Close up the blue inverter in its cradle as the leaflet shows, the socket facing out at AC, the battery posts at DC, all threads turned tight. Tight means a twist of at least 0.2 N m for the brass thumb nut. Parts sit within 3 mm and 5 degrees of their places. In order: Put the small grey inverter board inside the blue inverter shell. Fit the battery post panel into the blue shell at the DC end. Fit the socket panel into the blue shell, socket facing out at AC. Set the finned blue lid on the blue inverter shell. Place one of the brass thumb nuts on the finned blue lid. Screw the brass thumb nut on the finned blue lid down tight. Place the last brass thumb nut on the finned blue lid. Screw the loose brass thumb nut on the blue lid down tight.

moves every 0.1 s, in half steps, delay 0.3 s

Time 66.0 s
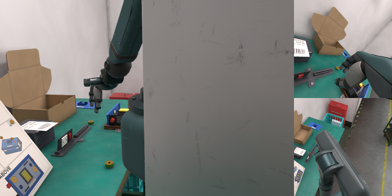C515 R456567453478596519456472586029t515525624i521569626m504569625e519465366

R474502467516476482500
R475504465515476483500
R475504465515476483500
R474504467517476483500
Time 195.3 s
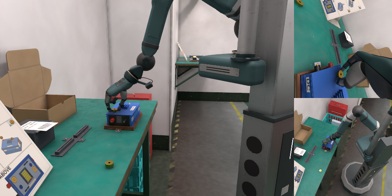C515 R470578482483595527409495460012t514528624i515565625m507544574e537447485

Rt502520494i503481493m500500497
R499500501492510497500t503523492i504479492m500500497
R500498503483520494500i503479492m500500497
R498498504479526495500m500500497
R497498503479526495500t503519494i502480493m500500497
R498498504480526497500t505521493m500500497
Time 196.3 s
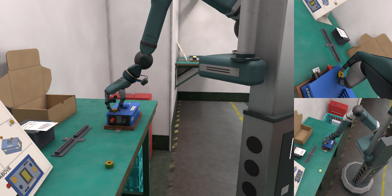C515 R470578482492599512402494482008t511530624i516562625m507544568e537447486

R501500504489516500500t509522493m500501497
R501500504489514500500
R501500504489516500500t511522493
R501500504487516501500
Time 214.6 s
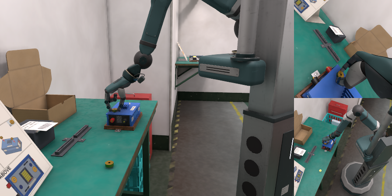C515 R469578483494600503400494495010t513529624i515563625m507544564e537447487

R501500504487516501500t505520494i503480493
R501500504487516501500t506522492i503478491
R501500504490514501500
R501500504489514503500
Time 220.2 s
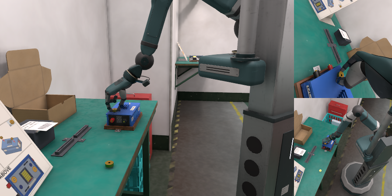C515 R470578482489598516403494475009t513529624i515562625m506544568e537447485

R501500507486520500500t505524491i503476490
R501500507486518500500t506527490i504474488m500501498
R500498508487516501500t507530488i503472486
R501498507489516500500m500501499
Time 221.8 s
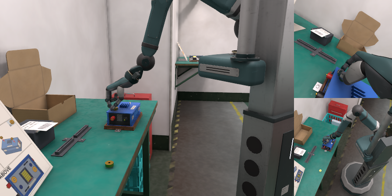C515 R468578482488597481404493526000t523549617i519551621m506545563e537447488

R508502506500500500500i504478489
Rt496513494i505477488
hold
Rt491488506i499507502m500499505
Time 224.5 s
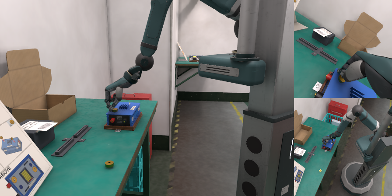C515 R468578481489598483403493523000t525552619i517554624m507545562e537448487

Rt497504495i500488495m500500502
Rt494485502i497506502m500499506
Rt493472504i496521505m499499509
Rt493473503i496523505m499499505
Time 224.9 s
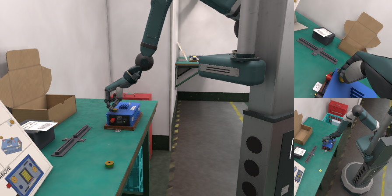C515 R468578481489598483403493523000t526550617i518552623m507545562e537448487

Rt495480503i497517503m500500502
Rt496490502m500500502
Rt498497502i499503500
Rt499501502i499500500m500500502
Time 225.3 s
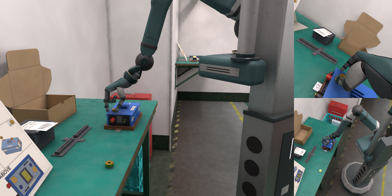C515 R468578481489598483403493523018t519525621i514572628m506544570e537448487

Rt499503501m500500502
Rm500500502
hold
hold
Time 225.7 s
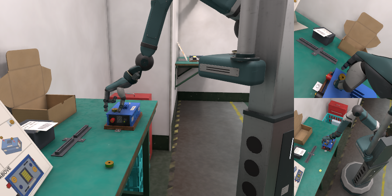C515 R468578481489598483403493523026t516520623i513577629m506544572e537448487

Rt500501501
hold
hold
hold
hold
Rt499501500
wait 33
R510500502520478501500
R516500502540456501500
R513500502545448501500
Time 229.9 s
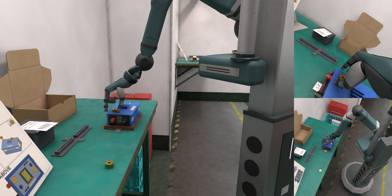C515 R468578481489598483403493523022t515523624i513576629m506544574e537448487

R508500500544448503500
R507502499545448504500
R507504499542452504500
R506504500527470502500t500499500
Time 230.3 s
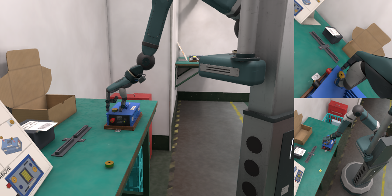C515 R470578483490599503401490495021t515524624i513576629m506544574e537447487

Rt500498500
hold
R499500499
Rt500498501
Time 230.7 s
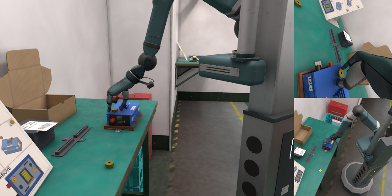C515 R471578483483595527408494461021t515524624i513576629m506544574e538447485

R500500500500500500500
hold
Rt500501500i500496500
R496500498t500505500i501480498
R493502496
R492502494t500505500i500487498
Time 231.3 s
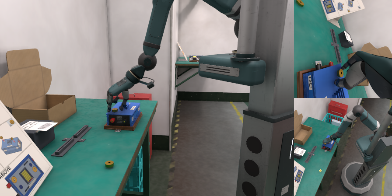C515 R471578483483595527408495460022t515523625i513576629m506544574e538446485

R497500497499500499500t500505500i500491499
Rt501506498i501486497
Rt502515495i503477493m500500498
Rt503523492i505469488m500500497
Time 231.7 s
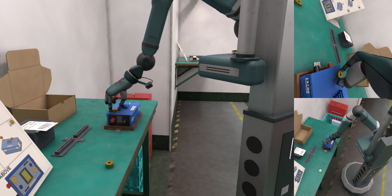C515 R470578483483595527408494460012t514526625i515563628m506544574e537447485

Rt503525491i505468487m500500497
R504500499497502500500m500500497
R504500499490512496500t503524492i504468487m500500497
R503500500482520492500m500500497
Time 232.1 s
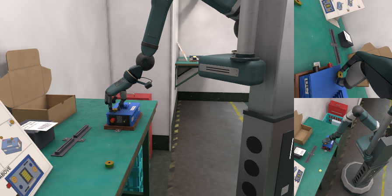C515 R469578483483595527408494461010t514527624i516561628m506544572e537447485

R503500500479526492500i503469487
R504498502479526495500t506524492i505469487m500500497
R504498502480524497500
R504500502482524495500
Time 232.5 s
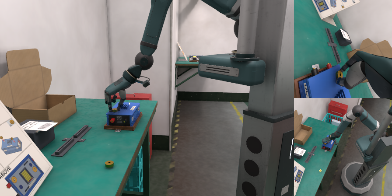C515 R469578483488597519404494471009t512528624i516560628m506544568e537447485

R504500502483522497500t510523492i506469487m500500497
R504500502484520498500
R506500503486518500500
R506500503487516498500t511525492m500501499
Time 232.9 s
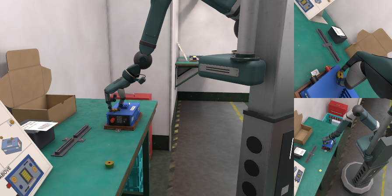C515 R469578483493600507401494490009t510528624i515560627m506544566e537447486

R504500504487516498500
R504500504489516500500
R506500503489516500500t507524493
R506500503487516501500
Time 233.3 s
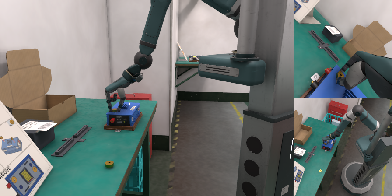C515 R469578483494600497400494503009t513528624i515560627m506545563e537447487

R506500506487516501500
R506500506487516501500
R506500506489514503500t510524492
R506500506489514503500
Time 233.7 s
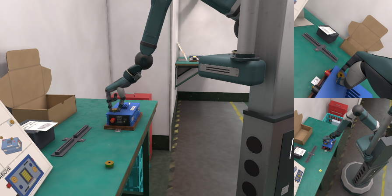C515 R469578483492599489401494515010t512528624i515560627m506545563e537447488

R506502506487516501500
R506502506487516501500
R507500504487516504500
R507502504490514504500
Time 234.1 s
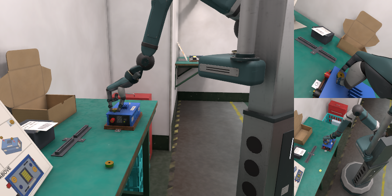C515 R469578483489598482404494526010t512528624i515560627m506545563e537447488

R506502506493508501500t513524492i506470488
R506502506497504500500
hold
hold
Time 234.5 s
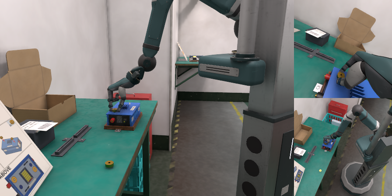C515 R469578483485596475406494535009t510528624i515560627m506545563e537448489

hold
hold
Rt515524492
hold
hold
R500500500500500500500
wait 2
Rt501519493
R511502503t491507498i505474488
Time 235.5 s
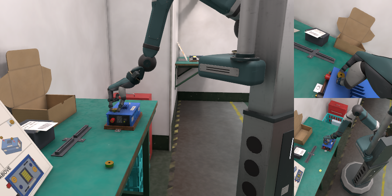C515 R469578483485596475407494535010t512528624i515560628m506545563e537448489

hold
hold
Rt493502498i504478489
Rt495501498i503480490
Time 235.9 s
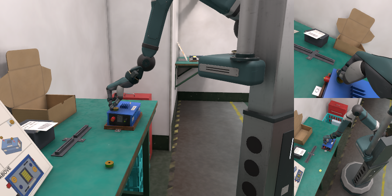C515 R468577483484595475407493535000t526548618i517549625m506545563e537448489

Rt494493501i500493497m500499503
Rt493481504i497513502m500500506
Rt492475504i496524503m500499510
Rt491471505i496526502m500499508
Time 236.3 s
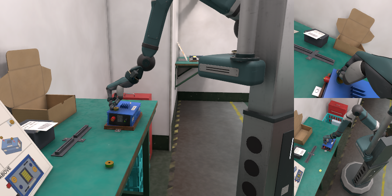C515 R468577483484595475407493536000t526547618i518548625m506545563e537448489

R511504500t489471505i497520500m500498504
Rt490483503i499506500m500500502
Rt497499501
Rt500506501i500498501
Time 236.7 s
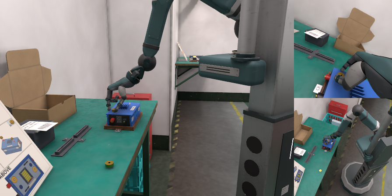C515 R469578483485596475407494536018t520525622i514572627m506543573e537448489

Rt502507500i500498500
hold
Rt501502500
hold
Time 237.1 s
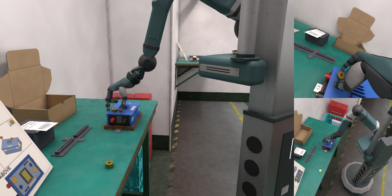C515 R469578483485596475407494535025t515519624i513575628m507543574e537448489

R501496501t500496501i500505500
R503484503500502500500
R504468504
R503450503
R501444501
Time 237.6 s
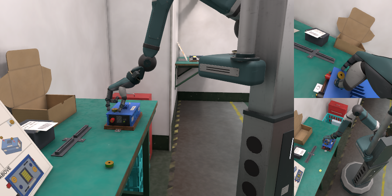C515 R469578483485596475407494535023t516522624i514575627m507544574e537448489

R500450500
R499462499
R501480499
hold
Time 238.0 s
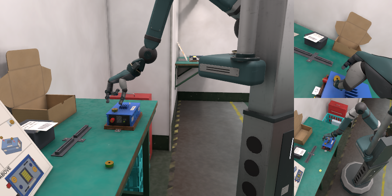C515 R470568484484596475407494536028t515518624i514578627m507544574e543440489

R500500500
hold
hold
R499504482501494499500
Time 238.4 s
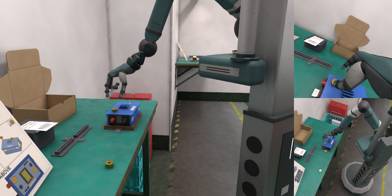C515 R470563484484596475407494536028t515518624i514578627m507544574e546437489

R495508460504488499500
R494510442506482497500
R492512428509476497500
R491516415509472497500
R493518405509470497500
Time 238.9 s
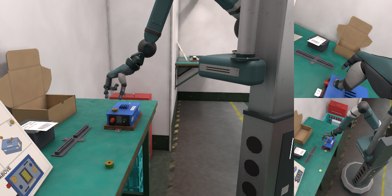C515 R469564480486596476405494532028t515518624i514578627m507544574e545438487

R494518398510468499500
R496516397510468499500
R500516398510468499500
R505516398510468499500
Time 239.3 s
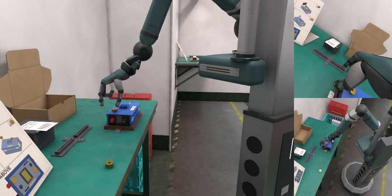C515 R468568462493598480401495512028t515518624i514578627m507544574e543441479

R511518398510470499500
R514518398508470500500
R518516397508470500500
R522516399508470500500
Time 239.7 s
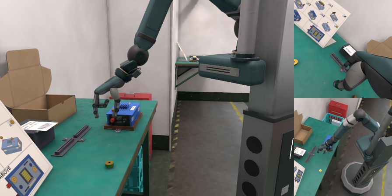C515 R468571441498599487401496487028t515518624i514578627m507544574e541445468

R522518404508470500500
R521522411507472502500
R516528424506478500500
R513532441504484502500
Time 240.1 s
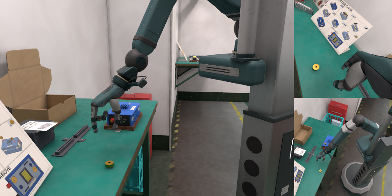C515 R472575420501600494407498464028t515518624i514578627m507544574e542450458

R509534466501490501500
R505532487
R503520497
hold
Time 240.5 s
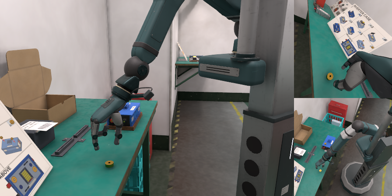C515 R475581404500600500414500449028t515518624i514578627m507544574e542457449

hold
hold
hold
hold
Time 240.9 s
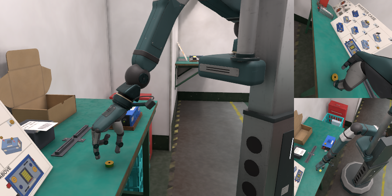C515 R476586403500600500415500448028t515518624i514578627m507544574e540460447

hold
R500512500
R500526500
R500530500
R501528501
R501524501
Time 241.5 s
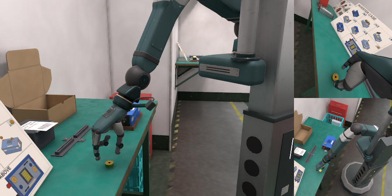C515 R476588403500600500415500448028t515518624i514578627m507544574e540461447

R500520500
R500512500
hold
hold
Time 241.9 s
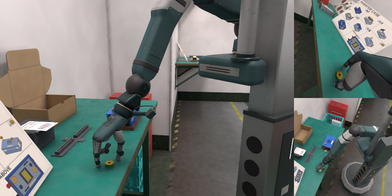C515 R476594403500600500415500448028t515518624i514578627m507544574e538466446

Ri500499499
Ri500498499
Ri501497498
Rt500505500i500489500
Ri500493501
Rt500505500i500494501
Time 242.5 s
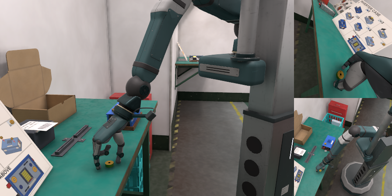C515 R476594403500600500415500448028t515518624i514578627m507544574e538467446

Rt500504500i501489500
Rt500504500i501487500
Rt500504500i501487500
Rt500505500i501488498
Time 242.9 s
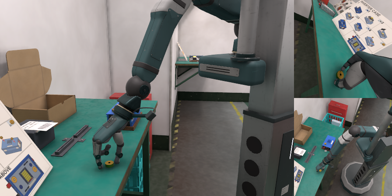C515 R476594403500600500415500448020t515523625i514572627m507544574e538467446

Rt500501500
Rt500507498i501489497m500500499
Rt501513497i502487497m500500497
Rt502517496i502487496
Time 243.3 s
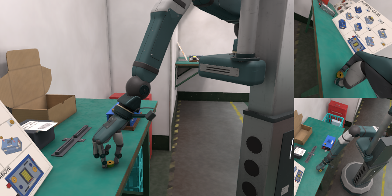C515 R476594402500600500415500448013t515524625i515560627m507544574e538467446

Rt501515497m500500497
Rm500500497
Rt501512497i502488496m500500497
Rt501513497i502487495m500500497
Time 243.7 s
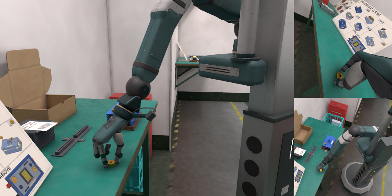C515 R476594403500600500415500448013t516523625i516558627m507544572e538467446

Rt501514497i502486495m500500497
Rm500500497
R501496501i502486496m500500497
R501488501
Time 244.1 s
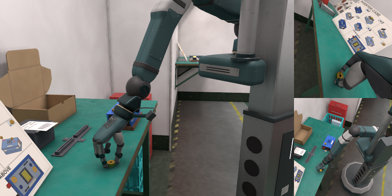C515 R476594403500600500415500448013t516523625i516558627m507544568e538467446

R500476500t501510498i502489497m500501497
R500462500t501507499i502491498m500501499
R500452500m500500501
R500450500501498499500t500508498i501490497
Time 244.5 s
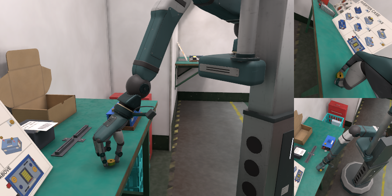C515 R476593403500600500415500448013t516523625i515558627m507544565e538466446

R500454500m500500502
R500462500500500500500
R501474501
hold
